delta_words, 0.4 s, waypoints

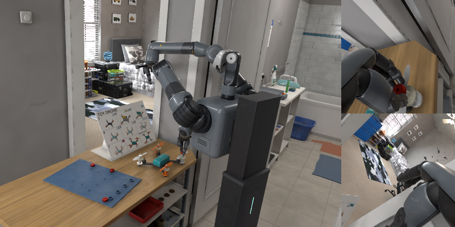R -109 357 1726, 11 90 41, -30 -37 88, 96, tips 17 -13 122, 29 106 123, 6 107 125, -18 107 121. L 141 742 1501, -2 100 2, 5 2 -100, 16, tips 17 -32 122, 25 -64 124, 6 -65 124, -14 -43 56. Base. Camera 828, 3 32 95, 100 -8 0

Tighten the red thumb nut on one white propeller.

R right 0t500500500i500500500m500500500r500500500 L up 1 cw 8 close 15t501480493i499509497m500510496r500501501 B500500500
